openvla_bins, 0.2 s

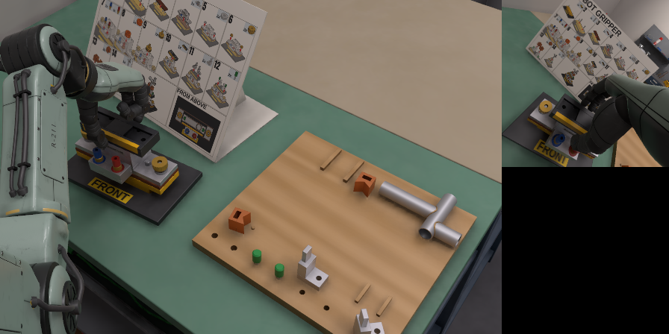R -232 -72 1017, 2 69 72, 51 -63 59, 63, tips 20 15 148, 31 97 150, 9 97 150, -14 49 79. Base. Camera 819, -1 -69 -73

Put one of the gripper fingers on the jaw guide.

128 126 126 128 128 128 139 128 128 128 128 128 128 128 128 128 128 128 128 128 128 128
